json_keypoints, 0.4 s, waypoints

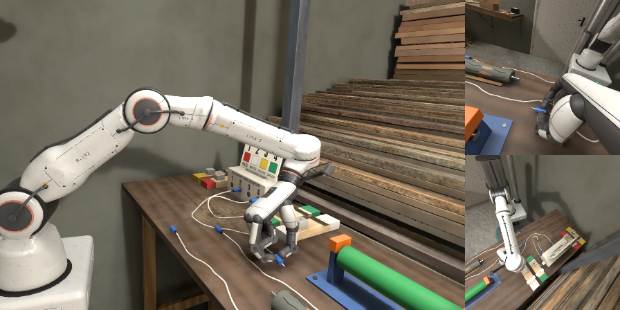R 614 -195 16, 6 -34 -94, -100 -6 -4, 0, tips 25 51 154, 26 79 156, 9 63 90, -14 59 80, -31 59 73. Base. Camera 266 -809 443, 33 91 -24, 94 -33 5
{"arm": {"points": [607.0, -154.0, 128.4, 623.8, -194.6, 16.3, 603.9, -195.8, 15.5], "thumb": [24.5, 50.9, 154.1], "index": [25.9, 79.3, 156.5], "middle": [9.4, 63.3, 90.0], "ring": [-14.3, 59.0, 80.4], "little": [-30.8, 58.9, 72.6]}, "base": [0.0, 0.0, 0.000]}

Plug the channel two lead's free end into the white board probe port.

{"arm": {"points": [607.9, -144.8, 155.6, 635.0, -150.4, 38.4, 615.2, -146.9, 35.5], "thumb": [25.3, 56.2, 152.0], "index": [26.8, 73.7, 154.1], "middle": [9.4, 64.1, 89.2], "ring": [-14.3, 61.3, 79.2], "little": [-30.5, 59.4, 72.2]}, "base": [0.1, 0.1, 0.000]}
